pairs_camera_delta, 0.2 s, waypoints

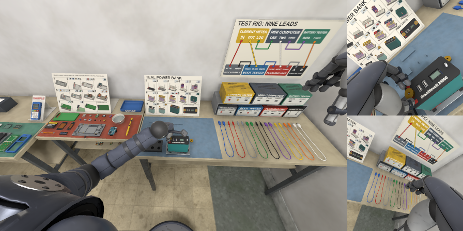R 316 -33 285, 0 70 71, 34 -67 66, 96, tips 15 -12 123, 21 106 124, 4 106 125, -13 107 122, -28 104 102. L -23 123 745, 1 70 71, -18 70 -69, 25, tips 15 -27 124, 24 -67 125, 7 -67 125, -10 -41 63, -21 -39 58. Base. Camera 741, 0 -70 -71

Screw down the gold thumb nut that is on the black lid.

R: position x=+0 y=+0 z=+0 | L: position x=+0 y=+1 z=+0 rotation rx=+0.0 ry=-17.9 rz=-17.5 grip=-9 thumb thumb_x=+0 thumb_y=-4 thumb_z=+0 index index_x=+0 index_y=+5 index_z=+0 middle middle_x=+0 middle_y=+5 middle_z=+0 ring ring_x=+0 ring_y=+1 ring_z=+2 little little_x=+0 little_y=+0 little_z=+2 | base forward=+0 left=+0 turn_left=+0.0
